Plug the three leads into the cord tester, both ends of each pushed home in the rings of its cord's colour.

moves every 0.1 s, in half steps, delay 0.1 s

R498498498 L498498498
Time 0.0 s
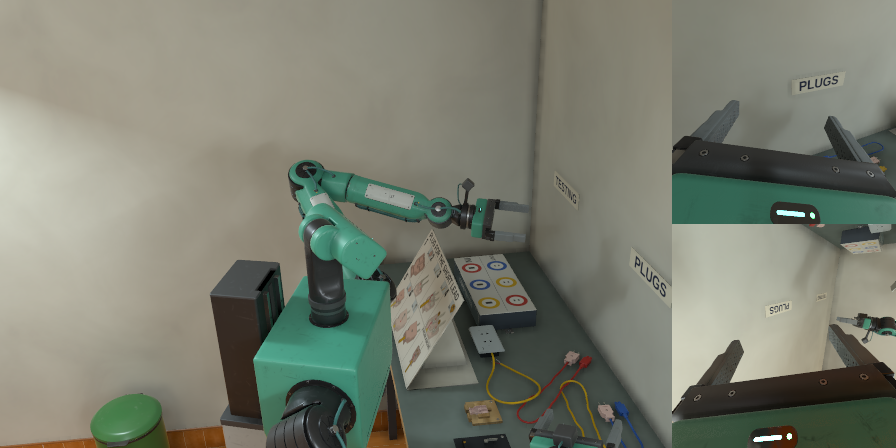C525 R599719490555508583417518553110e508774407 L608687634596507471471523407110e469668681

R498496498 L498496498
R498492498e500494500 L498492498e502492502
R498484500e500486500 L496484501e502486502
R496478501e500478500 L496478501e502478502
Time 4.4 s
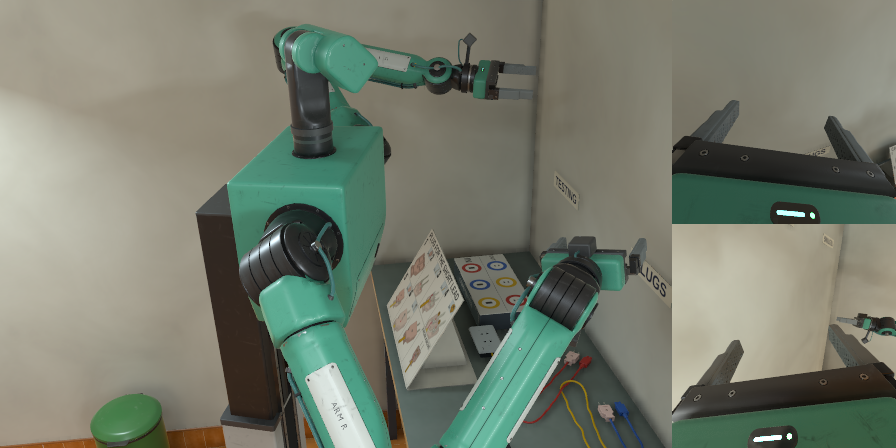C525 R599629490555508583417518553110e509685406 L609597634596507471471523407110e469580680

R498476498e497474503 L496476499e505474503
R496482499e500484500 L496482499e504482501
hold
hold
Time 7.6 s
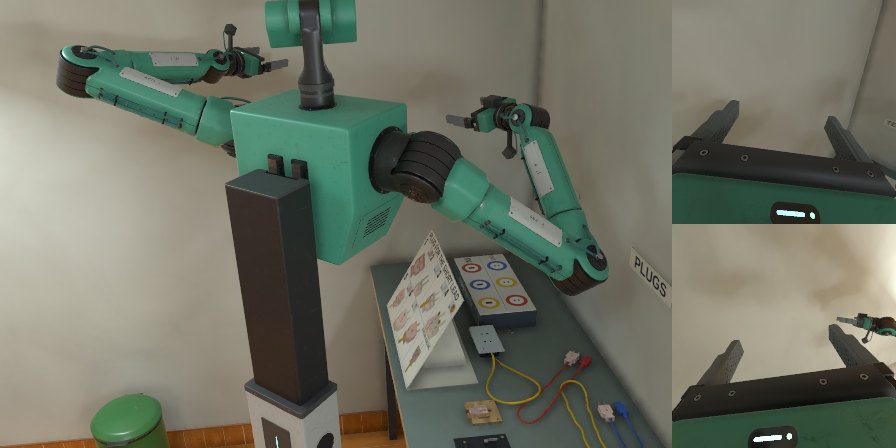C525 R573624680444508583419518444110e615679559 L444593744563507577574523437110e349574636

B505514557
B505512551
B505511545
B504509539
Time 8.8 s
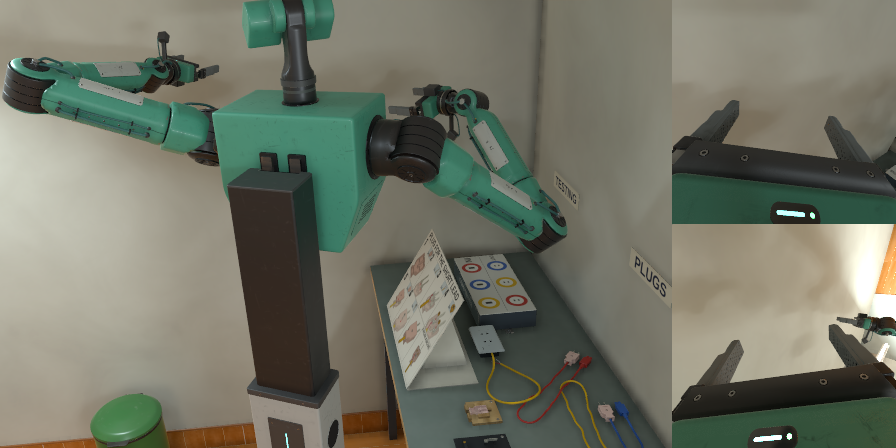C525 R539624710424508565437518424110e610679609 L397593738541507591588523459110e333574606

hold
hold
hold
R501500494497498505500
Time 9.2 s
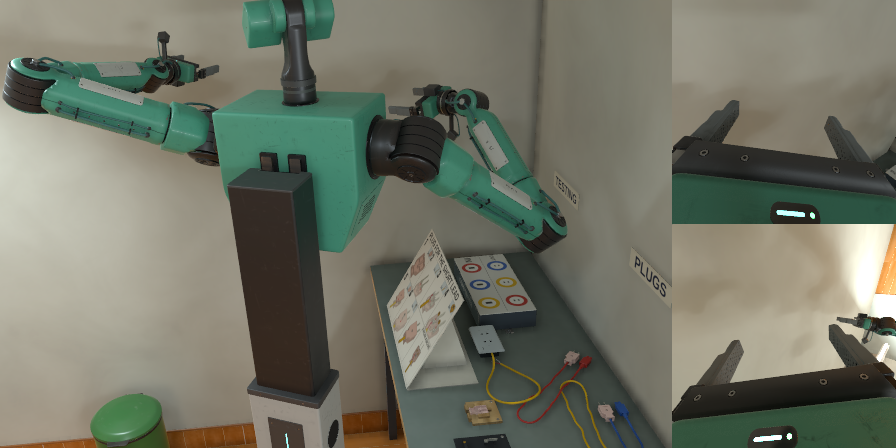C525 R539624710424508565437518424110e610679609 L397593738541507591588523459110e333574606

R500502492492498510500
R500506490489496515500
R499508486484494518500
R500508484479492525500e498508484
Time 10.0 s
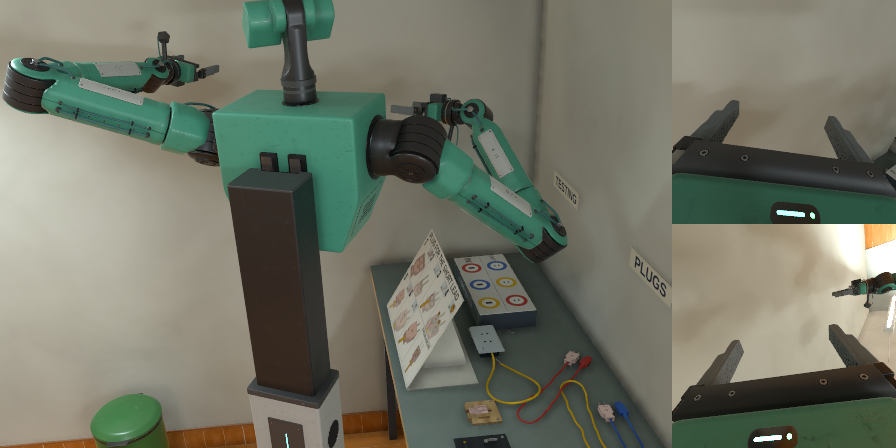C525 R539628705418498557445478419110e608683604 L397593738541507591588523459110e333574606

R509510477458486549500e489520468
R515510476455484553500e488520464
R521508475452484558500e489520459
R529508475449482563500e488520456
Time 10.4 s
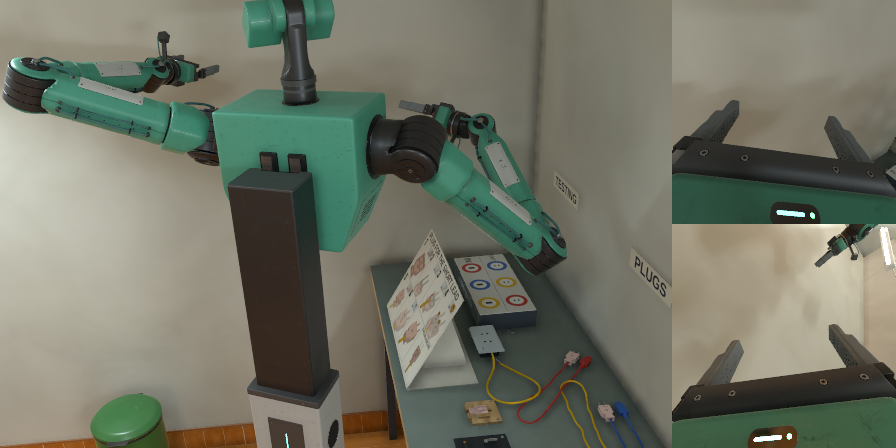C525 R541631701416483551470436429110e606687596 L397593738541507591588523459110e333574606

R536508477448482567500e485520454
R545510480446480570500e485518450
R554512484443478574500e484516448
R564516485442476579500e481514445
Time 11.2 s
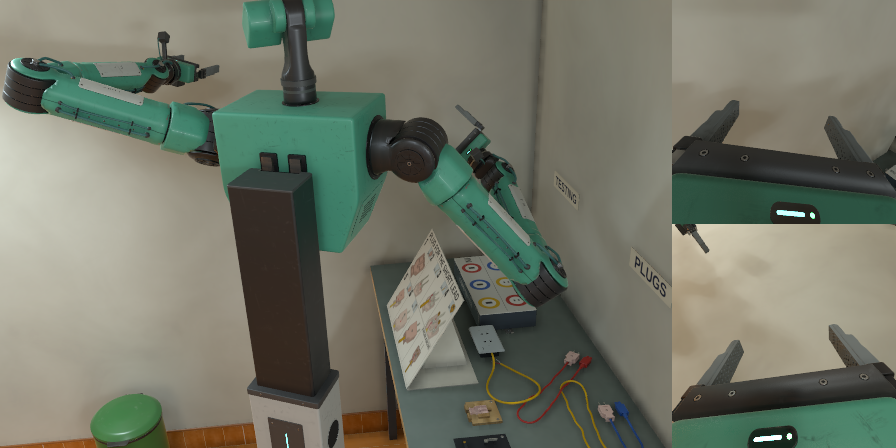C525 R566639695444442560574433506110e600693573 L397593738541507591588523459110e333574606

R602562487450476595500e480502437
R603574485455478598500e480500437
R606584480459480601500e480498437
R605594474461484601500e480494437
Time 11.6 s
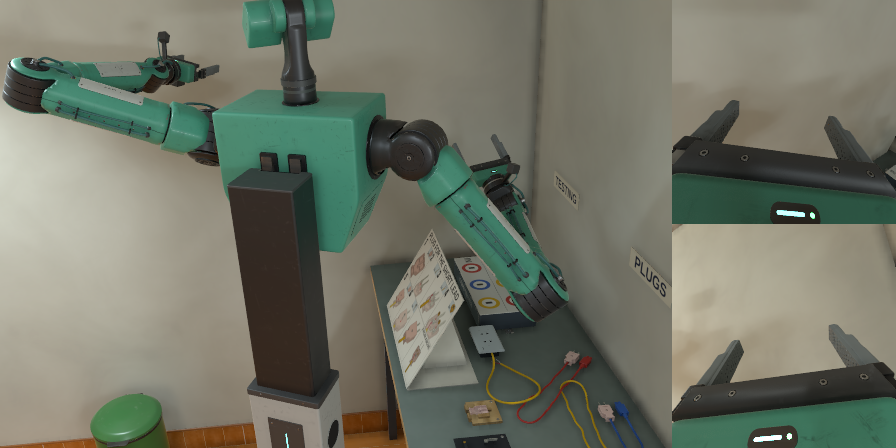C525 R588653692477438575594506534110e596693560 L397593738541507591588523459110e333574606

R603606466466486602500e480490437
R599616457472490603500e480488439
R593622448476494604500e480486441
R585624442480498603500e481482443
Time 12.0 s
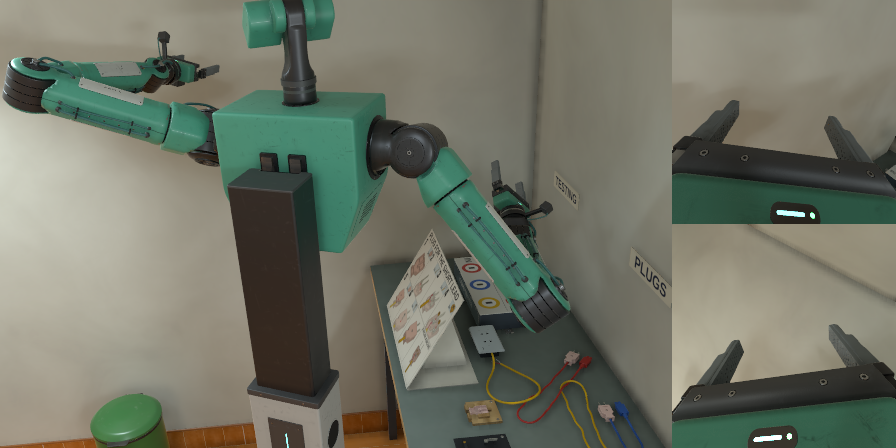C525 R610677684512454588557576532110e592691546 L397593738541507591588523459110e333574606

R577626433486502602500e479480445
R569626425489506597500e480480447
R559624419493512594500e482478449
R550622413494516592500e483476453
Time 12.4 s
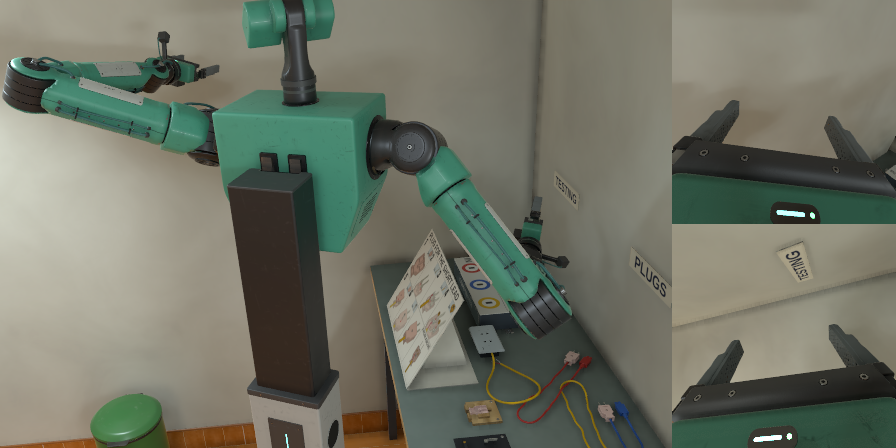C525 R626704669538483591490597523110e589686534 L397593738541507591588523459110e333574606

R543616408497520585500e484476455
R534608406500522580500e484476458
R524598406501524576500e485476460
R518590408501526569500e488474464
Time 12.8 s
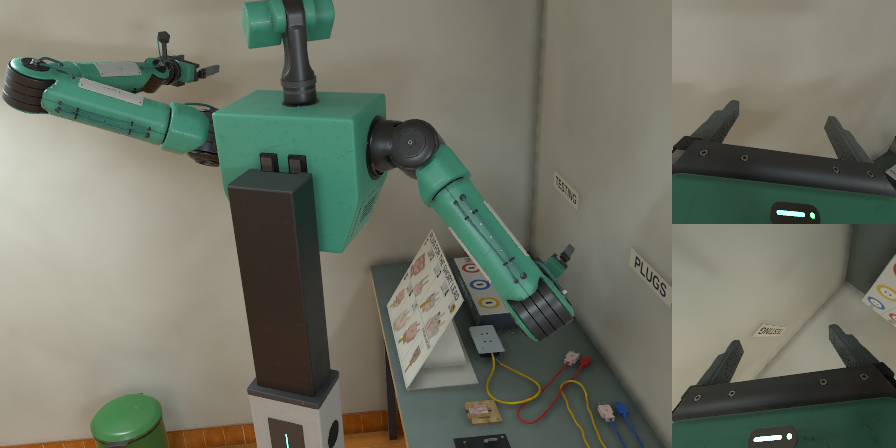C525 R634729649552513584437573527110e586680524 L397593738541507591588523459110e333574606

R514582409504528563500e491474467
R511572413505528556500e491474471
R506564419504528552500e494474475
R501556424504526546500e497476478
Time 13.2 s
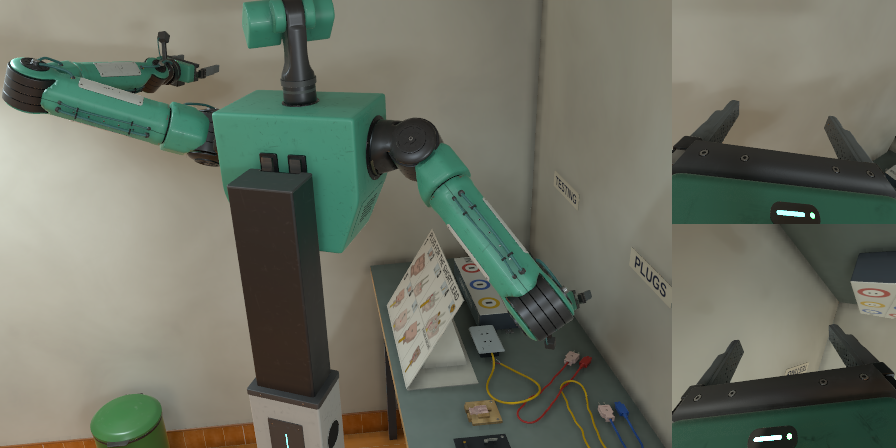C525 R637746630557537574418537544110e584675517 L397593738541507591588523459110e333574606

R501546432505524540500
R498538439504522534500
R498532447503520530500
R499526457501518524500
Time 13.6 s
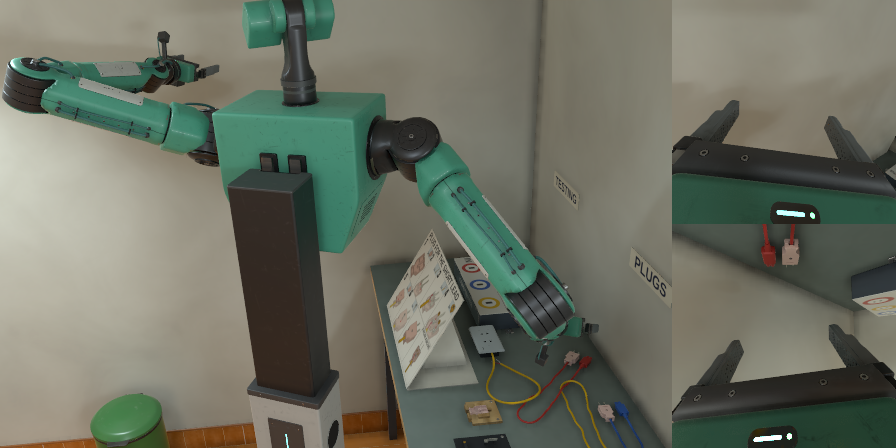C525 R637756616556551565420511559110e582670512 L397593738541507591588523459110e333574606

R498518466502514518500
R499514476501510512500
R498508484500506508500
hold
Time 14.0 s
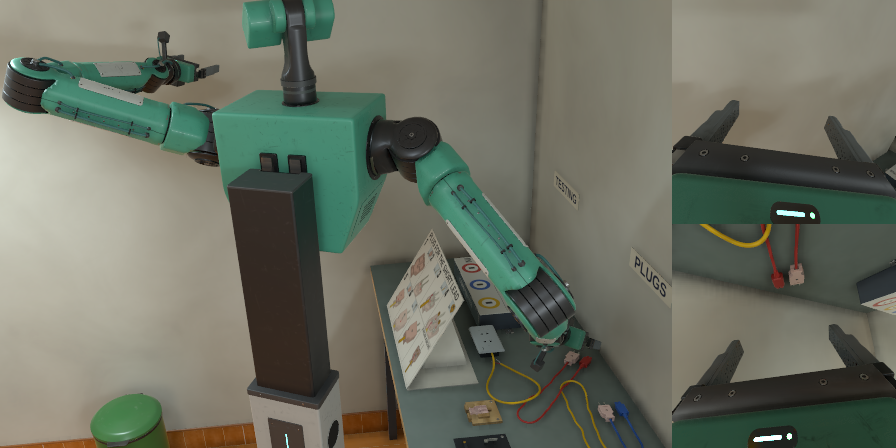C525 R636760609555557561426501567110e582668510 L397593738541507591588523459110e333574606

R500500498
hold
hold
R502502502500502500460
R511514514500500500460
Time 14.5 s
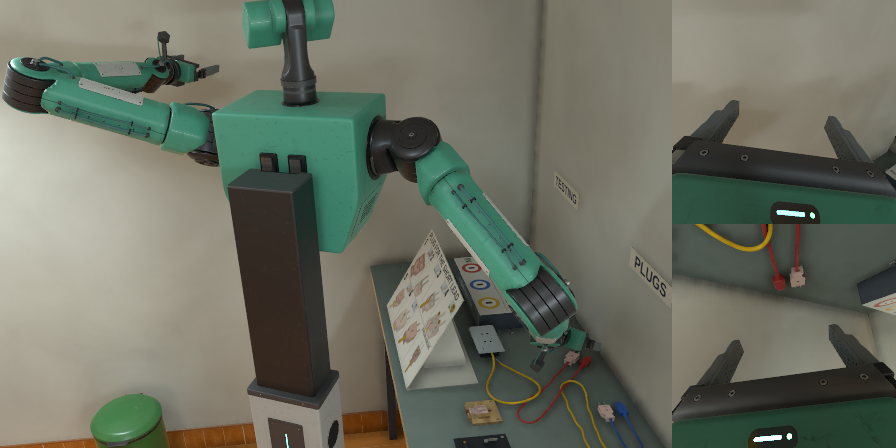C525 R636760609555558560426500567110e582667510 L397593738541507591588523459110e333574606

R525528529502500500460
R539546546502500500467
R549558554500498500500
R549562554
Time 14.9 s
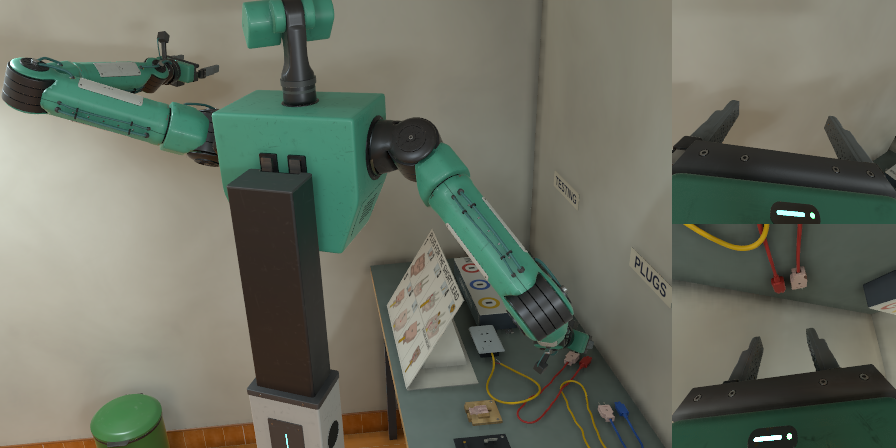C525 R641766614556557561426500568051e583675516 L397593737541507591588523459110e333574606

R541562546
R525554527
R506542507
R498522498
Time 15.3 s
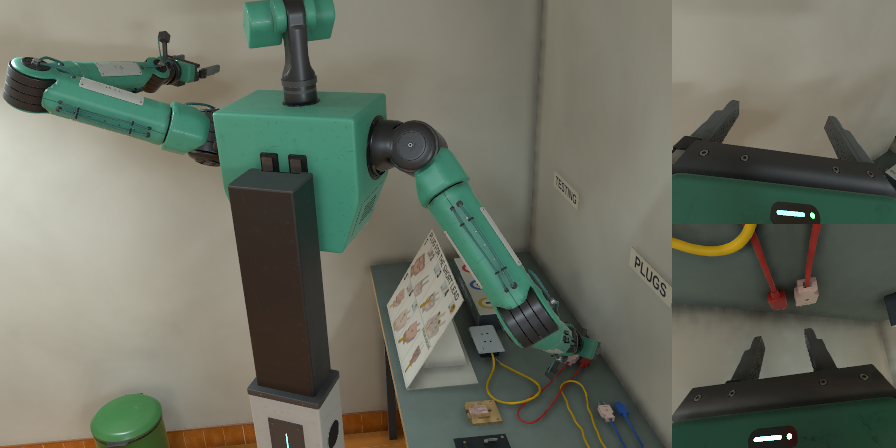C525 R650779624555557561426500567051e581689530 L397593738541507591588523459110e333574606

hold
R502498498
hold
R502500500500500500475
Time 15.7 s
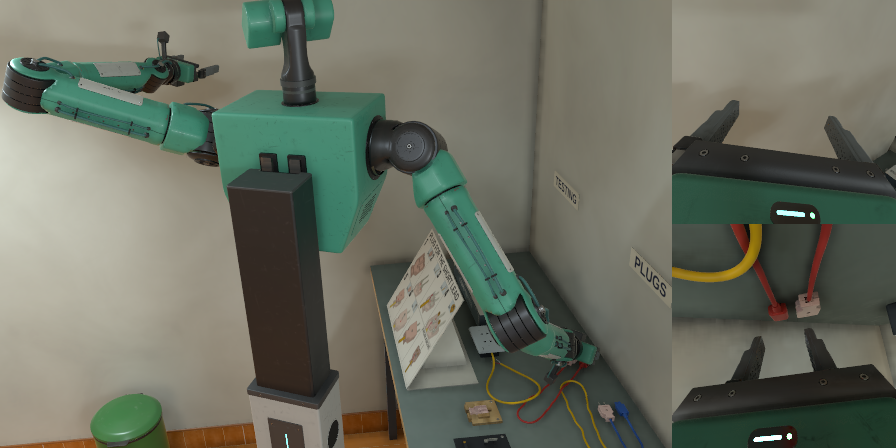C525 R650782624555557561426500567051e578692532 L397593738541507591588523459110e333574606

R500500500
hold
hold
R497498497
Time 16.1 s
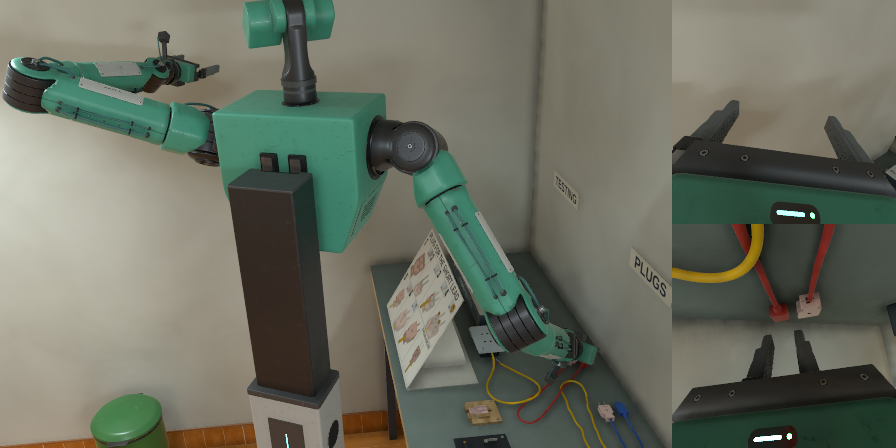C525 R650782624555557561426500567026e578692532 L397593738541507591588523459110e333574606

R491502490
R485506481
R480516474500498500500
R477524472
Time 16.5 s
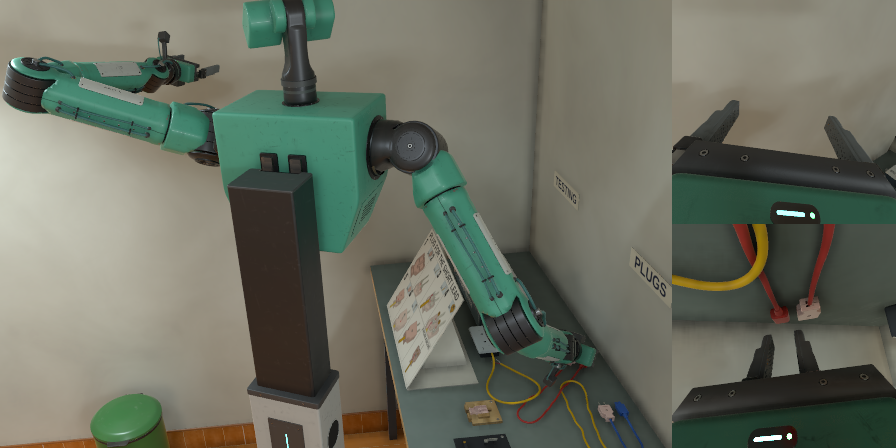C525 R648783622555557561426500567026e574693531 L397593738541507591588523459110e333574606

R488532484
R502532502e440548553
R514524517e480530548
R522510526e515512531
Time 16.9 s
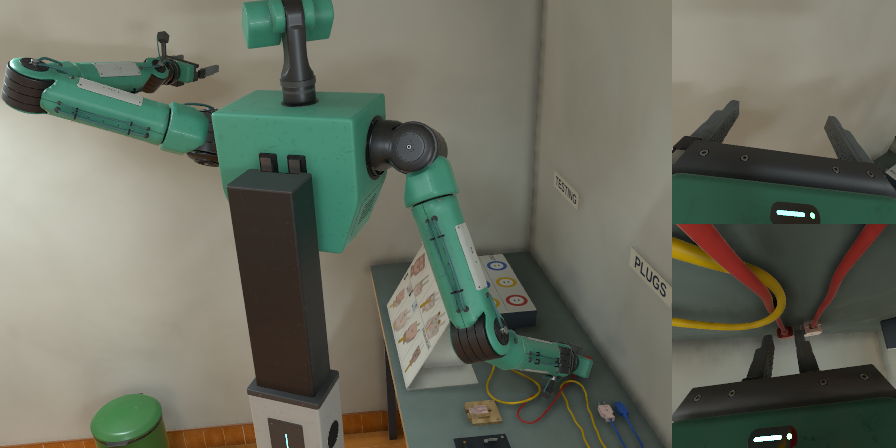C525 R646789619554557562425500566026e559703537 L397593737541507591588523459110e333574606

R521506522e521504520
R515508513e512506518
R508506506e503506514
Re501506512
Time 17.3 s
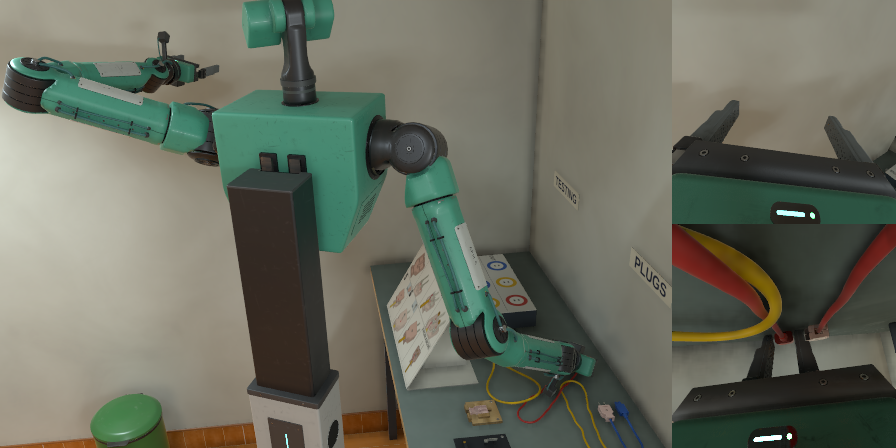C525 R649790623554557561425500566026e561704542 L397593738541507591588523459110e333574606

hold
hold
R505502503
R504498501
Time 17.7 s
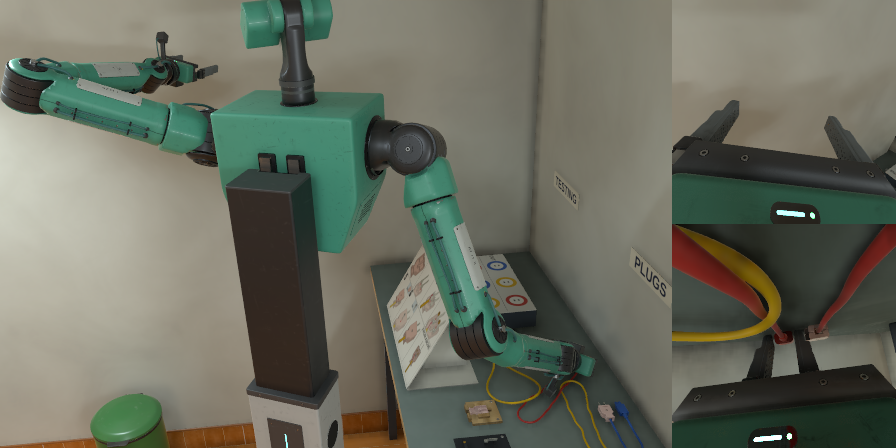C525 R649790623555557561425500566026e561705542 L396593737541507591588523459110e333574606

R505498503
R505498505
R502502502
R500506502
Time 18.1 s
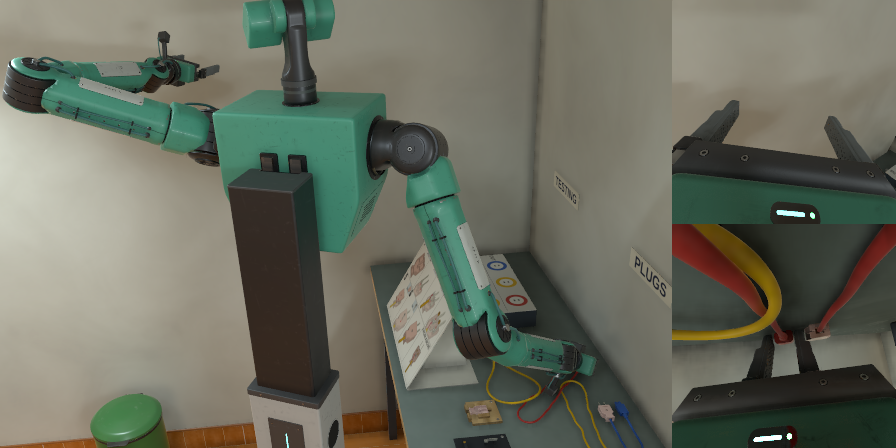C525 R650790624554557561425500566026e563704542 L397593738541507591588523459110e333574606

hold
hold
R498506498
hold
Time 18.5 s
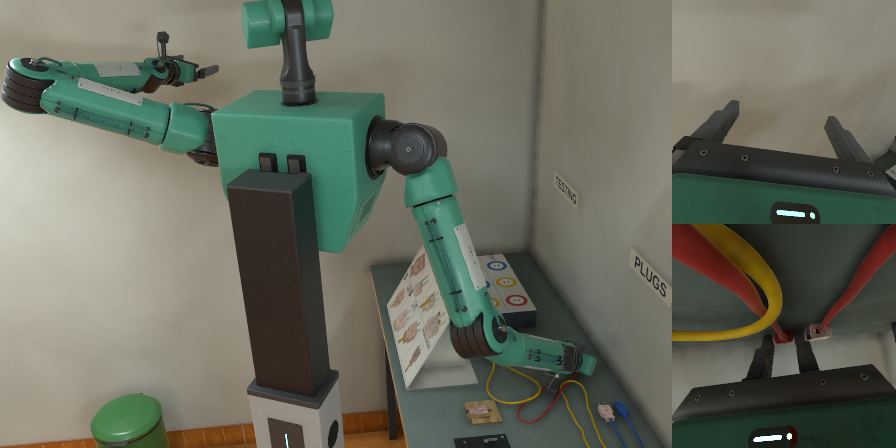C525 R650790624555557561425500566027e561705543 L397593738541507591588523459110e333574606

R498506498500500500473
hold
hold
hold
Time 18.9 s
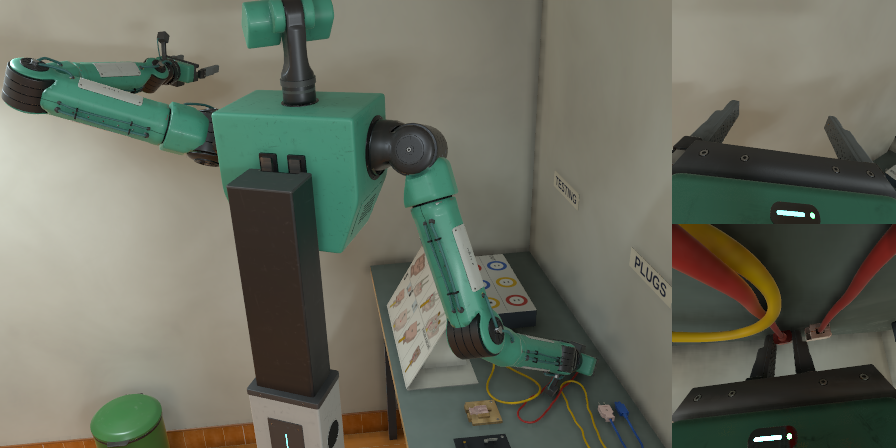C525 R650790624555556562425501566021e560706544 L397593738541507591588523459110e333574606

R498502498
R498486498498498500500
R492462502498494500500
R479434507501486496500
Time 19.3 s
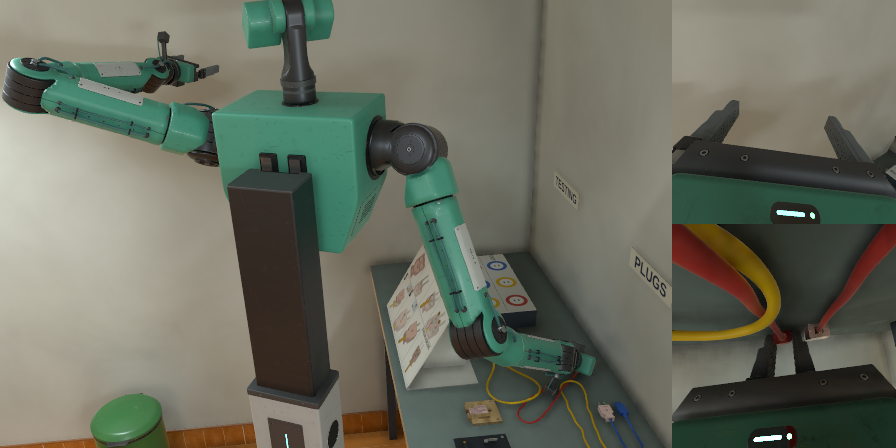C525 R650789624555557561425501566021e562704542 L397593738541507591588523459110e333574606

R457420510502476491500
R431416520503464487500
R414416528502458483500
R400420529504456481500
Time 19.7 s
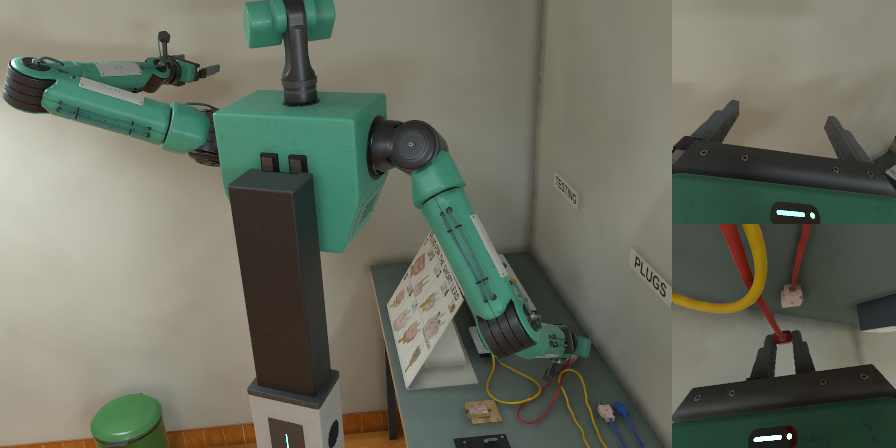C525 R641774626547554570415505553021e570692527 L397593738541507591588523459110e333574606

R396422532506454480500
R397428534508454482500
R401432541510456481500
R410442557510454481500
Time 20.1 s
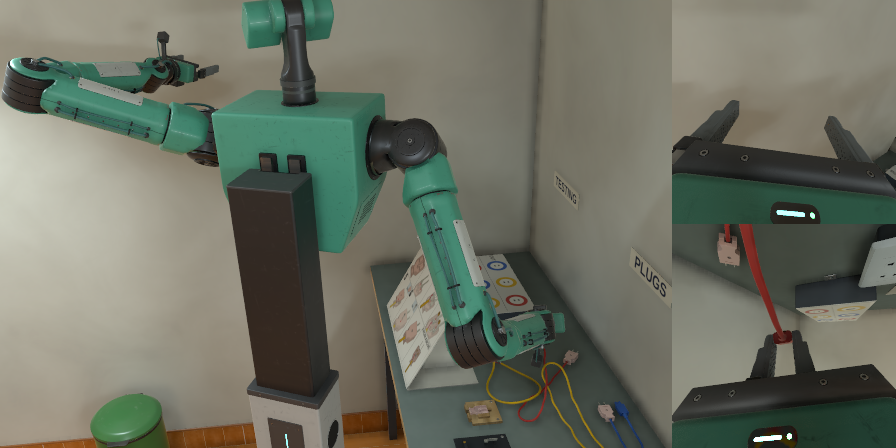C525 R619758633528546584404516522021e554693520 L397593738541507591588523459110e333574606

R421452575510452481500
R438470596507454478500
R453484607505458468500
R466494602498462455500
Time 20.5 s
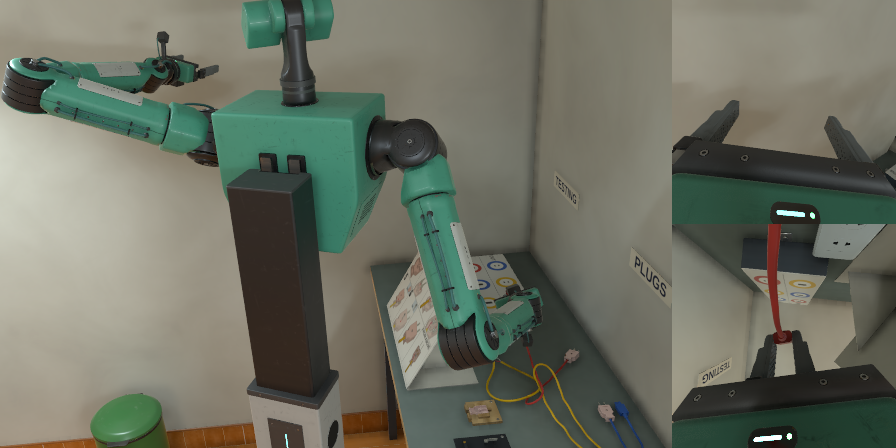C525 R602748649504538592405531491021e554696524 L397593737541507591588523459110e333574606

R473498590492466445500
R477498581488468439500
R480498576490468437500
R482498574490468437500
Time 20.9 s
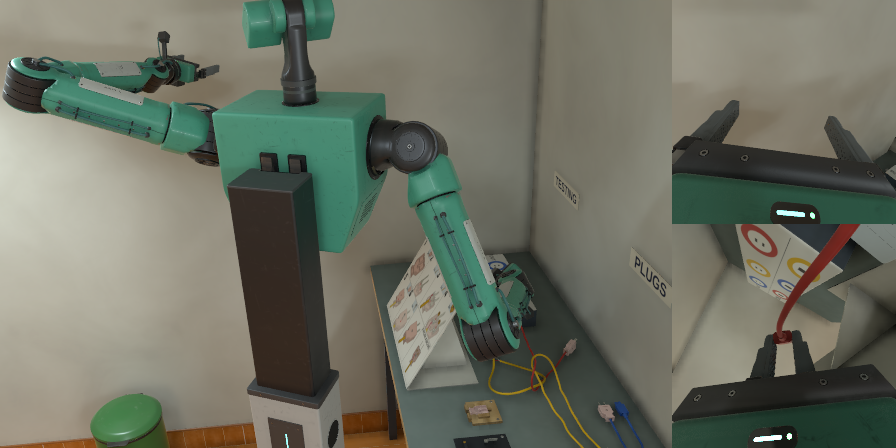C525 R596747670495543590430563466021e567700536 L397593738541507591588523459110e333574606

R480500574488466437500
R482500576488466439500
R488502574489464441500
R493502576487460441500
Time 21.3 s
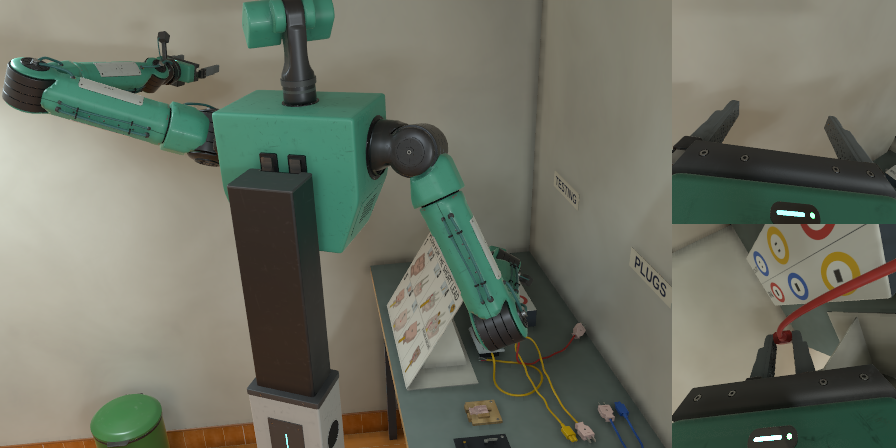C525 R592747686495553585475582448021e573704551 L397593738541507591588523459110e333574606

R496502575487458441500
R501504576489458443500
R505504575489456443500
R505504575488454445500
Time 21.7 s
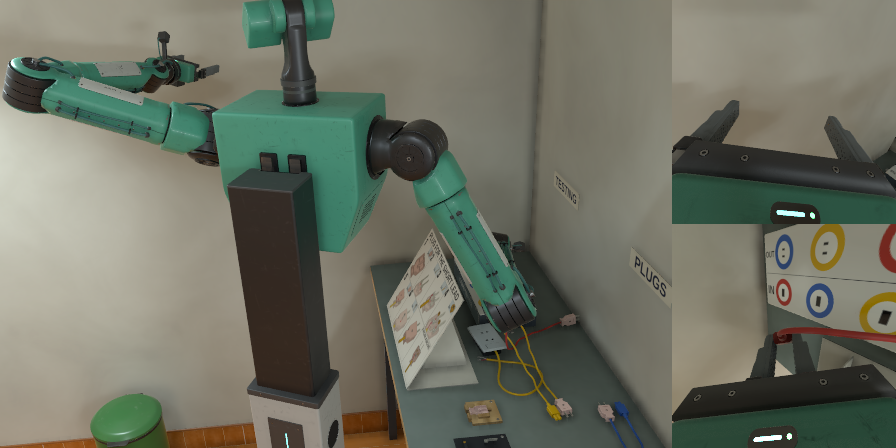C525 R591749703495562578528576441021e583704569 L397593738541507591588523459110e333574606

R507506574486452448500
R507506574487450450500
R506506572487448450500
R506510570489448451500
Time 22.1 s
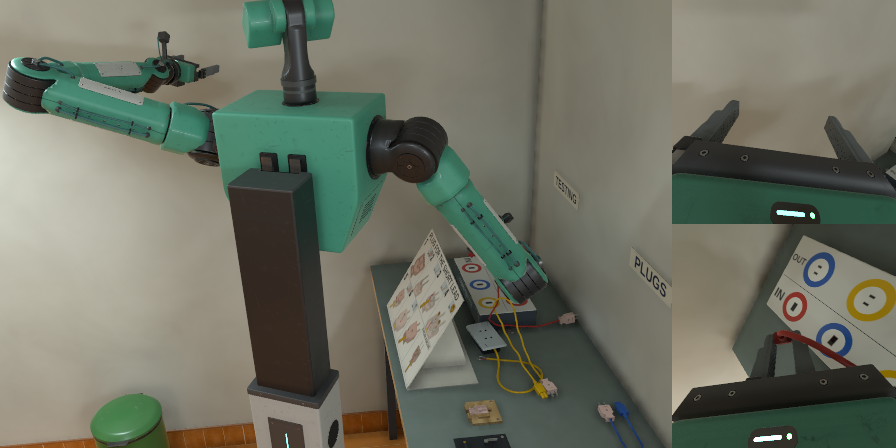C525 R592750720496571570574550454021e594698590 L397593738541507591588523459110e333574606

R504518565487446454500
R504532554488446456500
R506542544489450459500
R502548528491464471500
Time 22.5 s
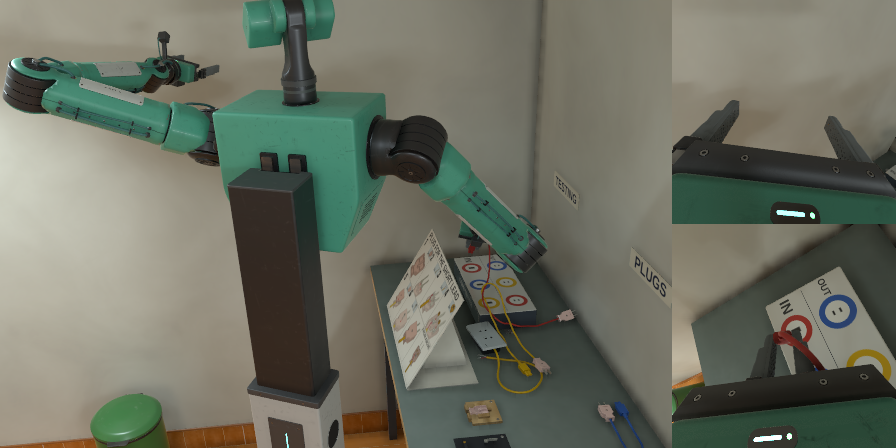C525 R594755735496579561598516486021e598690611 L397593738541507591588523459110e333574606

R501548514496478484500
R499544504498490492500
R500534500499496496500
R500520498
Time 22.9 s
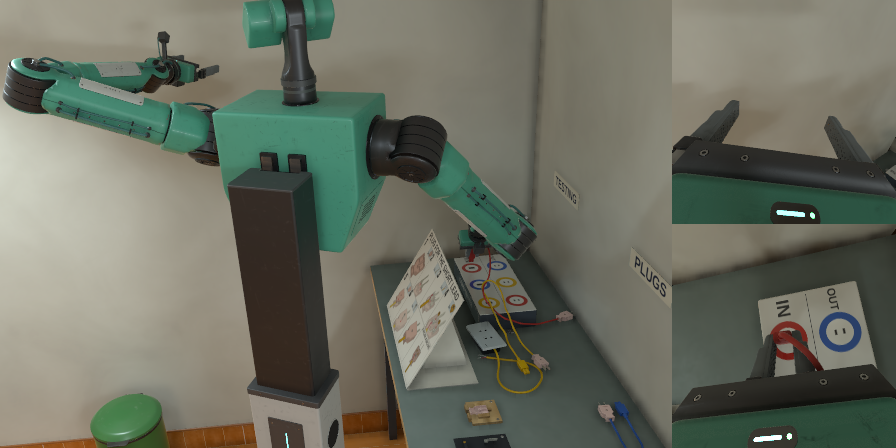C525 R594766739496582557600501505021e595689620 L397593738541507591588523459110e333574606

hold
hold
hold
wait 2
R501496496
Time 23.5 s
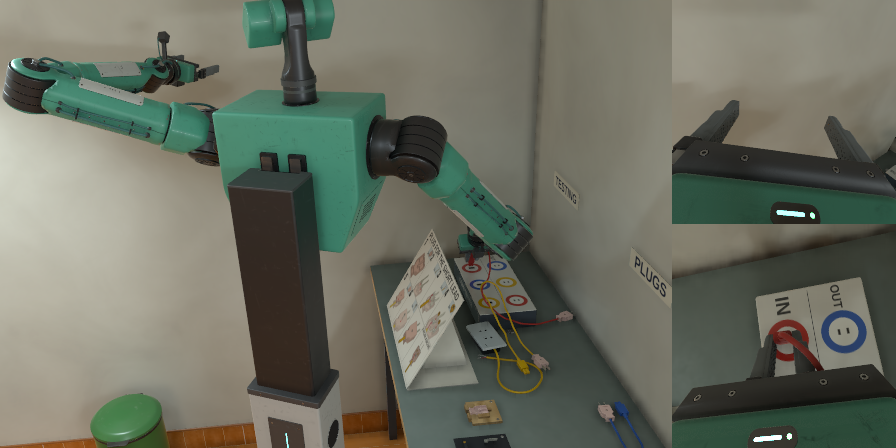C525 R594769739497582557600500506021e593689622 L397593738541507591588523459110e333574606

hold
hold
hold
R502502498
R502506500
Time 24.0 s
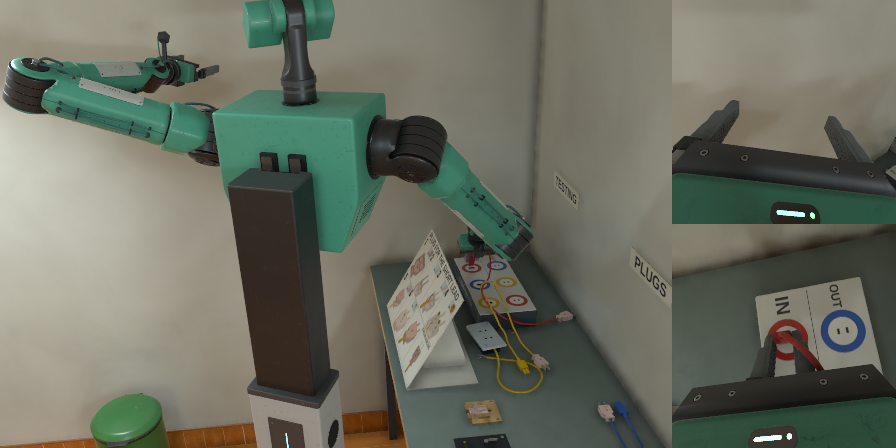C525 R594768739497582557600500505021e594689621 L397593738541507591588523459110e333574606

R502508500
R500508500
R502508498
R502508498
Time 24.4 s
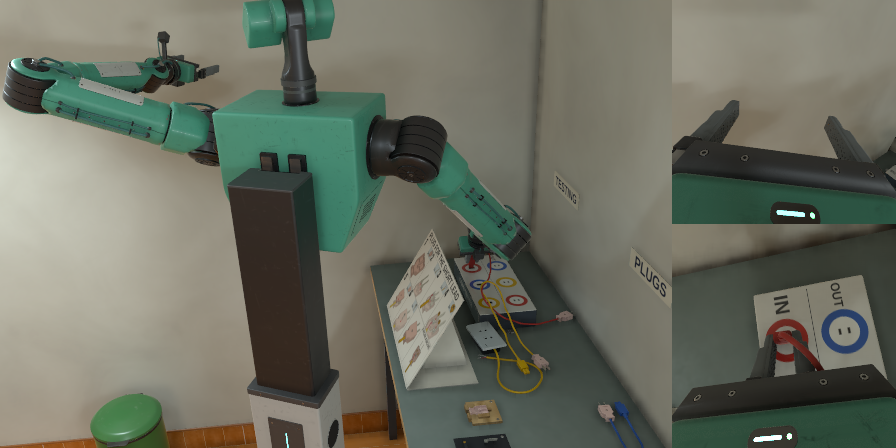C525 R594771740497582557600500506021e592690622 L397593738541507591588523459110e333574606

R502508498
R500506498
R500506498
hold
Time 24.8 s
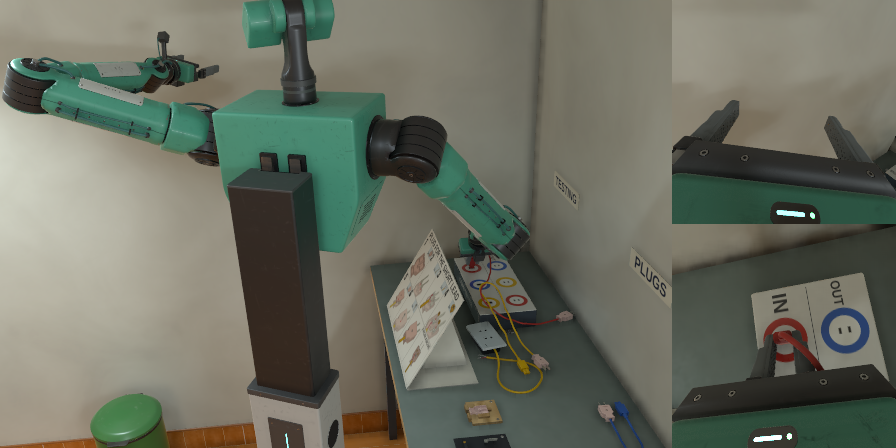C525 R594772739497582557600500505021e592690623 L397593738541507591588523459110e333574606

hold
R500510498
R499518496
R501524496
R499528496
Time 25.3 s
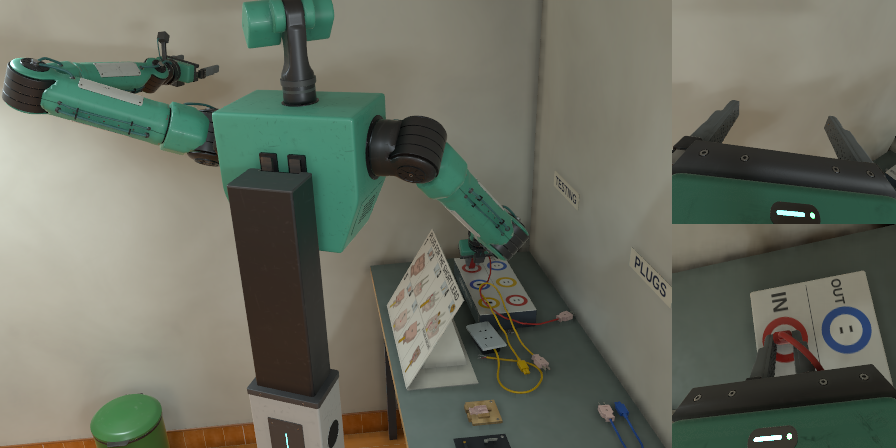C525 R594773739497582557600500506021e591690623 L397593738541507591588523459110e333574606

R499534496
R500538498
R501540496
R501544496
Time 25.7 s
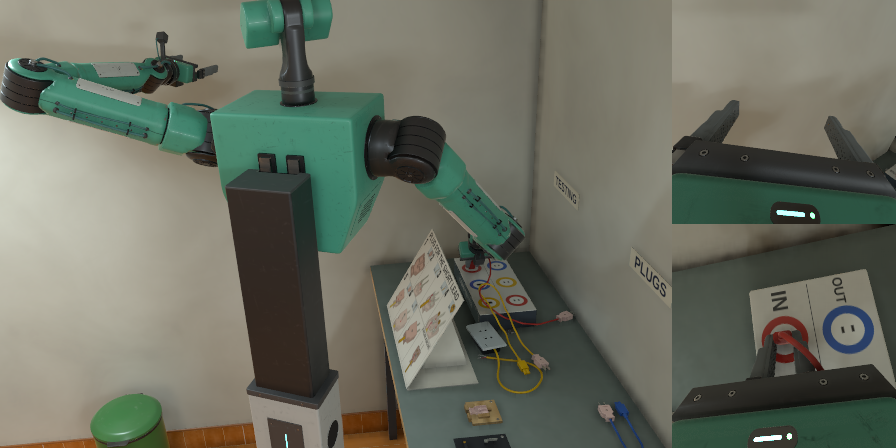C525 R594774739497581558600499506021e590690624 L396593737541506591588523459110e333574606

hold
R501542496
R501530496
R501516496
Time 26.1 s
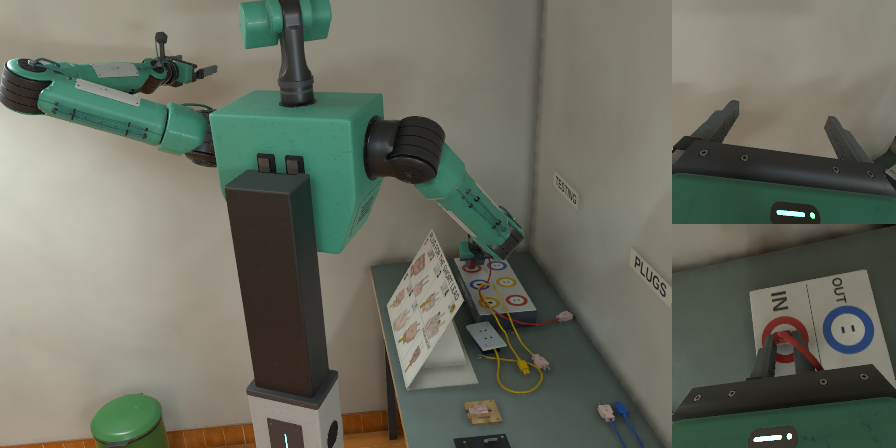C525 R594774739497581559600500506021e589691625 L396593737541506591588523459110e333574606

R501508496
R501500496
R501498496
hold
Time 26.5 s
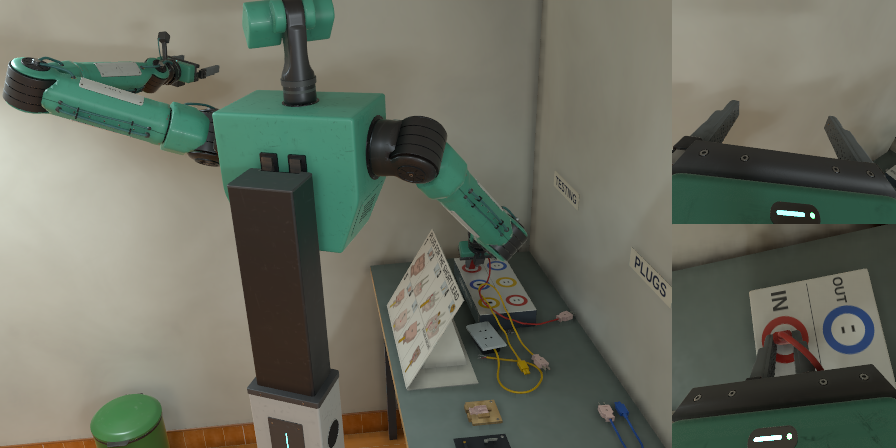C525 R594774740497582557600500506021e590691623 L397593739541507591588523459110e333574606

hold
hold
R501498496500500500511
hold
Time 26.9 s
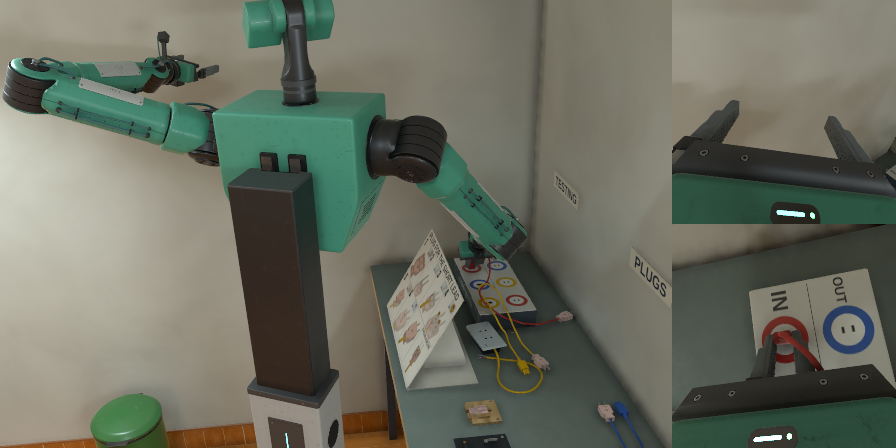C525 R594774740497582557600500506021e590691624 L397593738541507591588523459110e333574606

hold
hold
R502496498
R500484490
R502468481
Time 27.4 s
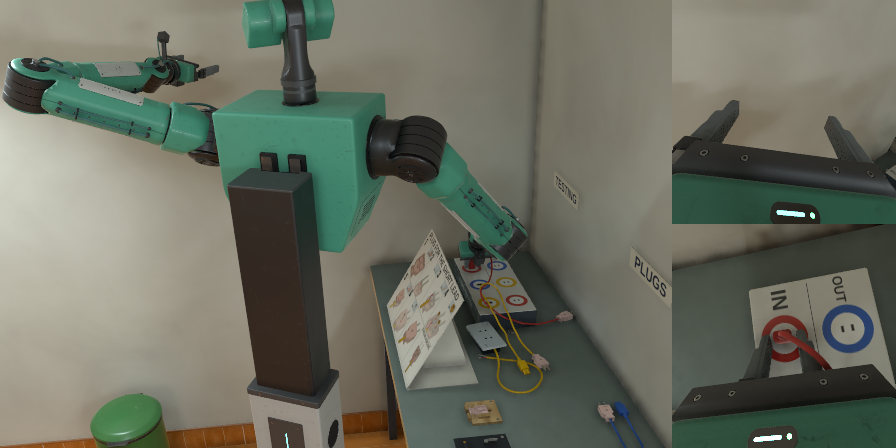C525 R594774739497582557600500506031e590691623 L397593738541507591588523459110e333574606

R504452470498500500500
R504436462496500499500e546482459
R505418452489498498500
R507404439482498500500
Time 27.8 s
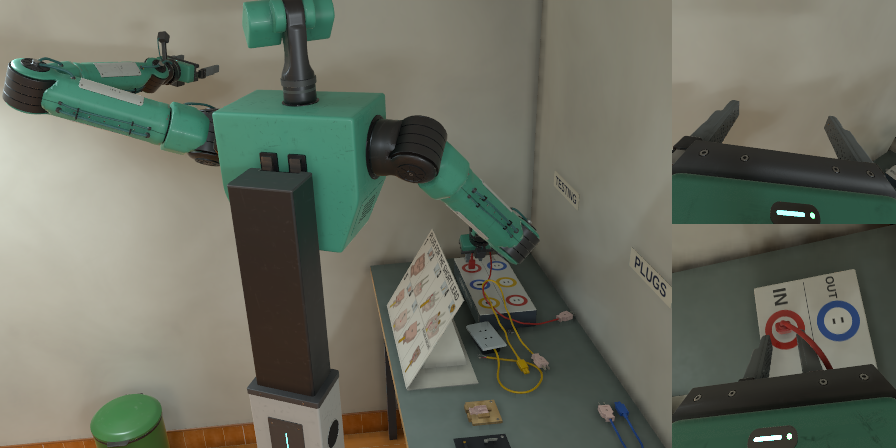C525 R595765734497583555600500505031e598689615 L397593738541507591588523459110e333574606

R508410416475498499500
R511428395471496498500
R513454378465496500500
R515476367463496498500
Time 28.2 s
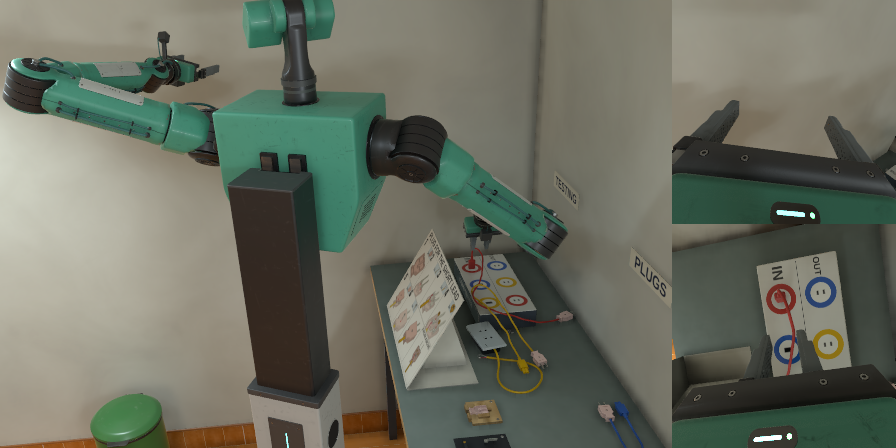C525 R596747717498591541600499507032e610681604 L397593738541507591588523459110e333574606

R516490361460496497500
R518496361458496497500
R518500361456496498500e531460456
R516504361456496498500
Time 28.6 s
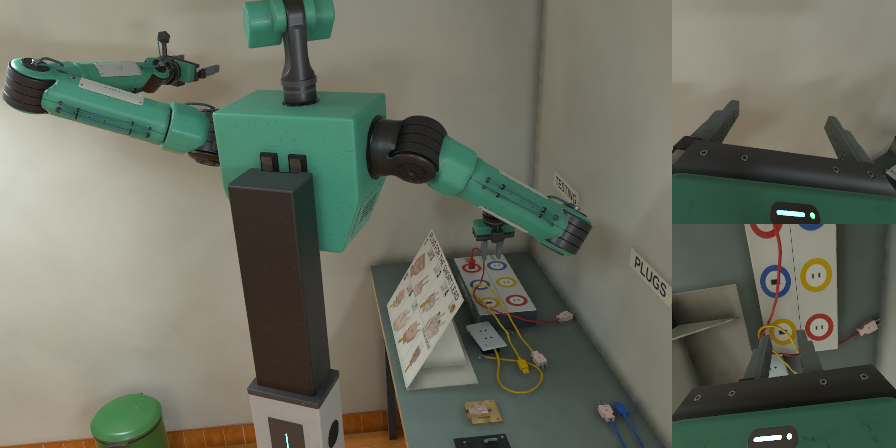C525 R600743689499599514600499509032e619673591 L397593738541507591588523459110e333574606

R518508361456496496500
R518514361456496496500
R516522363458496495500
R517532367460496495500
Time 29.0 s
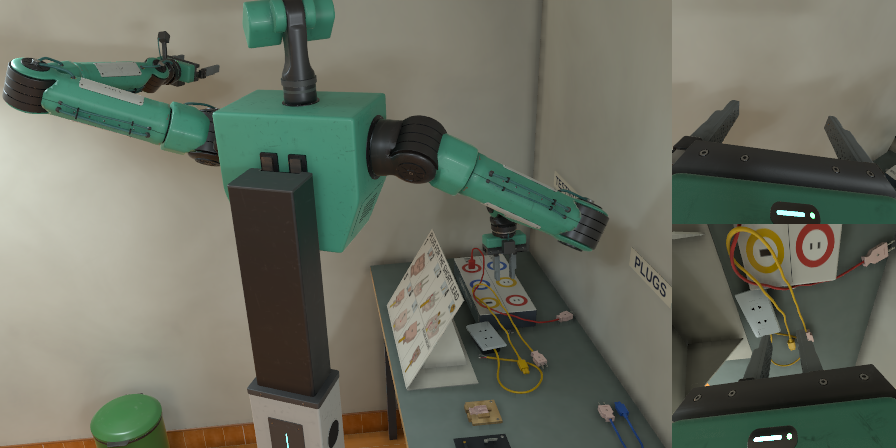C525 R604745660502598483599500512032e623666582 L397593738541507591588523459110e333574606

R515548376462496496500
R514566388464496496500
R511588411466498495500
R508602435470498496500
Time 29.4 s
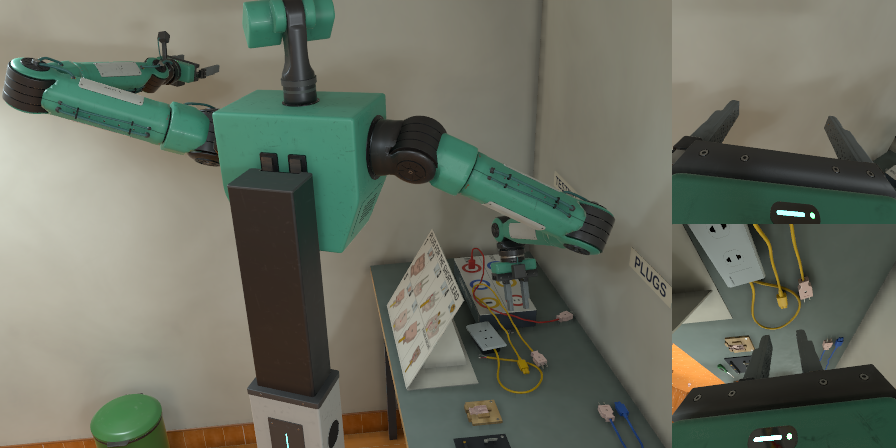C525 R607755633507590457599500515032e623665576 L397593738541507591588523459110e333574606

R503600460479498497500
R501586479485498495500
R500564490
R501544494
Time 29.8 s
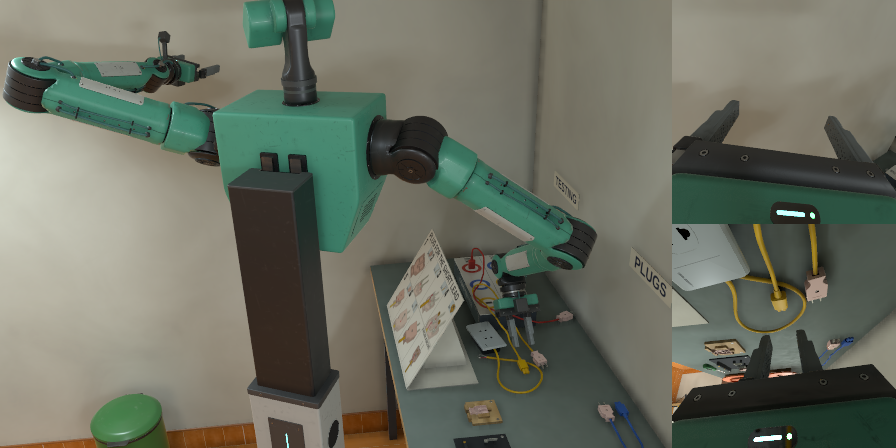C525 R608776623509580441599500516032e616677582 L397593738541507591588523459110e333574606

R499524496
hold
hold
hold
